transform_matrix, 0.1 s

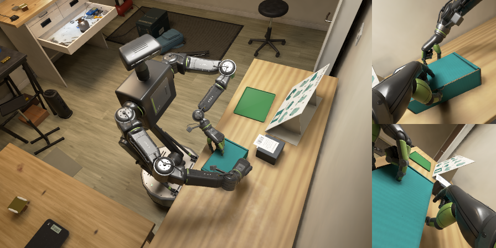R 596 -88 919, 3 30 -95, 15 94 30, 29, tips 16 16 125, 15 78 126, 6 43 74, -10 41 66, -21 39 60. L 443 -56 932, 28 -32 -91, -93 13 -33, 28, tips 16 -19 124, 15 -82 126, 6 -43 74, -10 -40 67, -21 -39 60. Base. Camera 751 -705 2138, -36 49 -79, 87 47 -11
right matrix: -0.989 0.148 0.026 0.596 0.149 0.941 0.303 -0.088 0.021 0.304 -0.953 0.919; gripper: 0.029; thumb: 0.016 0.016 0.125; index: 0.015 0.078 0.126; middle: 0.006 0.043 0.074; ring: -0.010 0.041 0.066; little: -0.021 0.039 0.060
left matrix: -0.226 -0.934 0.276 0.443 -0.939 0.134 -0.316 -0.056 0.258 -0.331 -0.908 0.932; gripper: 0.028; thumb: 0.016 -0.019 0.124; index: 0.015 -0.082 0.126; middle: 0.006 -0.043 0.074; ring: -0.010 -0.040 0.067; little: -0.021 -0.039 0.060
base: 0.000 0.000 0.000

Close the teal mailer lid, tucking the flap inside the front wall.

right matrix: -0.989 0.148 0.026 0.596 0.149 0.941 0.304 -0.087 0.021 0.304 -0.952 0.919; gripper: 0.030; index: 0.015 0.077 0.126; ring: -0.010 0.041 0.065; little: -0.021 0.039 0.059
left matrix: -0.226 -0.936 0.271 0.443 -0.939 0.135 -0.315 -0.057 0.258 -0.326 -0.909 0.928; gripper: 0.029; thumb: 0.015 -0.015 0.124; index: 0.015 -0.074 0.125; middle: 0.006 -0.044 0.074; ring: -0.010 -0.040 0.066; little: -0.021 -0.039 0.059
